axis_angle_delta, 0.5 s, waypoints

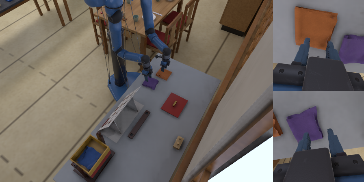R 416 -236 143, 18 0 -98, -1 -100 0, 44. L 462 -16 95, 0 -1 -100, 0 -100 1, 42. Base. Camera 947 -1230 1531, -32 48 -82, 83 55 0

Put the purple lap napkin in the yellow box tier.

left position: 0.3 5.5 1.1; rotation: -0.98 0.22 -0.03 1.2; gripper: 5.0
base: 0.0 0.0 0.0
